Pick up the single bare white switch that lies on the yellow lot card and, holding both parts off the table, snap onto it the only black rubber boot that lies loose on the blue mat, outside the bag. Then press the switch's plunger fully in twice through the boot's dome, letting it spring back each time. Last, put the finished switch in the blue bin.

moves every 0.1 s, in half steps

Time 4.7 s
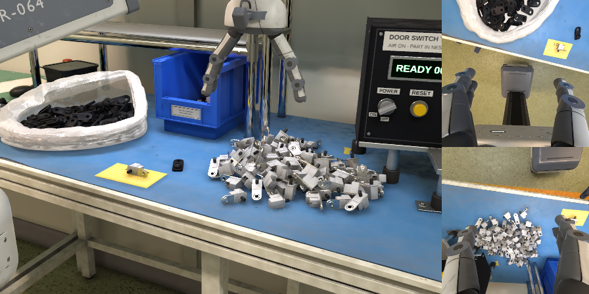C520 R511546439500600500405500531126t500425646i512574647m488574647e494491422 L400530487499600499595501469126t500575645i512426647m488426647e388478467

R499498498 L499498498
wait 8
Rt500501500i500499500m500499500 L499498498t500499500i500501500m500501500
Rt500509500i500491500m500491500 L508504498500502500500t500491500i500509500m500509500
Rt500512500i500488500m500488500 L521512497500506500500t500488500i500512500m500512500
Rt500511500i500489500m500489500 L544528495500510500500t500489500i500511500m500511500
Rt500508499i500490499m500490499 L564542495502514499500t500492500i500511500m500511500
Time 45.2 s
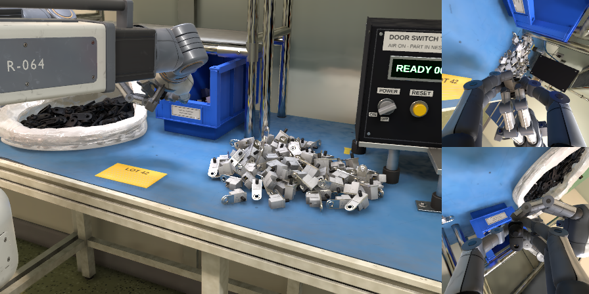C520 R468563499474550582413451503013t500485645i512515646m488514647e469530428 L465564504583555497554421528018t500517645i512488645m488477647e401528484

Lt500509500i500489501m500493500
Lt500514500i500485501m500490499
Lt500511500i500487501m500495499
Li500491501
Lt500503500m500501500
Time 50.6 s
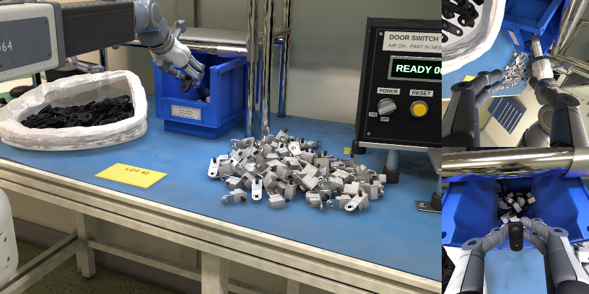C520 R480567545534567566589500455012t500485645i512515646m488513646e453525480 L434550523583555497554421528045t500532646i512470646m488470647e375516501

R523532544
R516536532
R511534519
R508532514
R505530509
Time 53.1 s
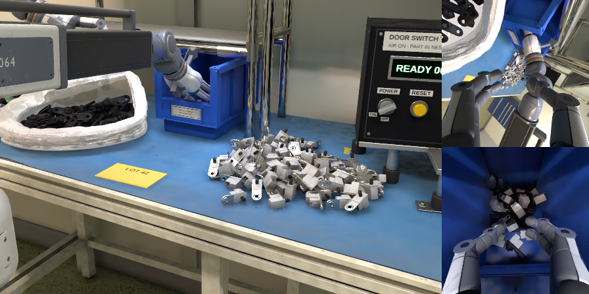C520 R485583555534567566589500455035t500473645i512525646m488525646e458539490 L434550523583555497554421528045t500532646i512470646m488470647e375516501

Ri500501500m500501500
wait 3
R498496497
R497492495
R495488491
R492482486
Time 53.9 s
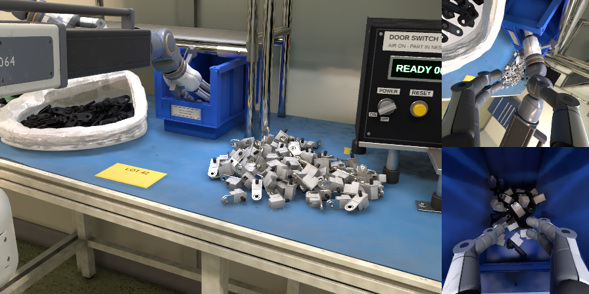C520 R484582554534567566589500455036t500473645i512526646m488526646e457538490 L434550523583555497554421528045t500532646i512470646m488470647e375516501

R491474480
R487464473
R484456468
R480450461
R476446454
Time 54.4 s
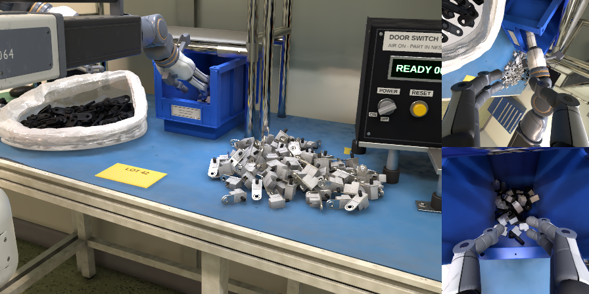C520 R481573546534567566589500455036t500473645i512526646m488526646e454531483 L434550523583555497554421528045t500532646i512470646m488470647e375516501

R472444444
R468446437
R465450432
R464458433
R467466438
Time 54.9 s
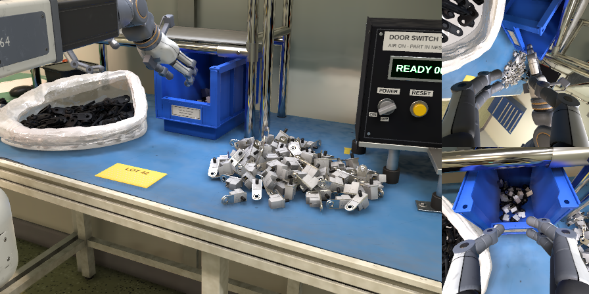C520 R473561531534567566589500455036t500473645i512526646m488526646e447521468 L434550523583555497554421528045t500532646i512470646m488470647e375516501

R475476452
R484482468
R492488482
R497494490
hold
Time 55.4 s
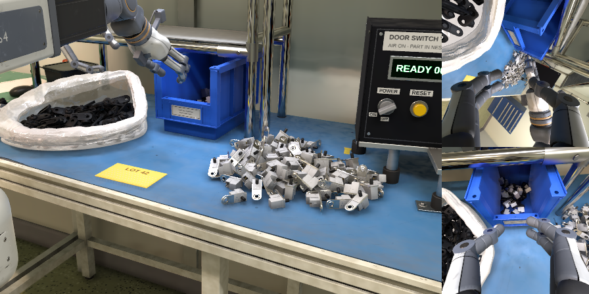C520 R470559525534567566589500455036t500473645i512526646m488526646e443518460 L434550523583555497554421528045t500532646i512470646m488470647e375516501

hold
hold
hold
hold
hold
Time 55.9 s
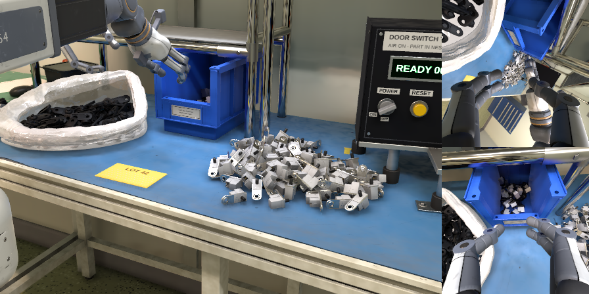C520 R470559525534567566589500455036t500473645i512526646m488526646e443518460 L434550523583555497554421528045t500532646i512470646m488470647e375516501

hold
hold
hold
hold
hold
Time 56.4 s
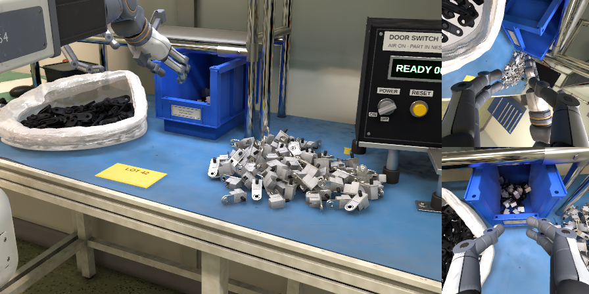C520 R470559525534567566589500455036t500473645i512526646m488526646e443518460 L434550523583555497554421528045t500532646i512470646m488470647e375516501

done
